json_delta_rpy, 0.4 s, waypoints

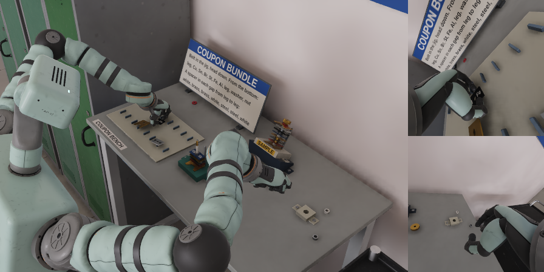R 569 -308 156, 29 25 -93, 65 -76 0, 11, tips 15 23 90, 14 56 91, 5 37 62. L 617 270 -2, -4 17 -99, -97 -23 0, 10, tips 14 -23 90, 15 -55 91, 6 -37 57. Base. Camera -45 -854 937, 48 63 -61, 80 -60 0

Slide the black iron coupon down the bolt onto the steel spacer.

{"right": {"position": {"x": 0.7, "y": 0.6, "z": -0.3}, "thumb": {"thumb_x": 0.0, "thumb_y": 0.5, "thumb_z": 0.6}, "index": {"index_x": 0.3, "index_y": -0.2, "index_z": 0.4}, "middle": {"middle_x": 0.0, "middle_y": 0.0, "middle_z": 0.1}}, "left": {"position": {"x": -0.8, "y": -0.4, "z": 20.3}, "rotation": {"roll": 0.0, "pitch": 0.2, "yaw": -3.0}, "grip": 0.00, "thumb": {"thumb_x": 1.0, "thumb_y": -4.0, "thumb_z": -0.8}, "index": {"index_x": 1.0, "index_y": 5.1, "index_z": -0.7}, "middle": {"middle_x": 0.0, "middle_y": -1.1, "middle_z": -3.2}}}
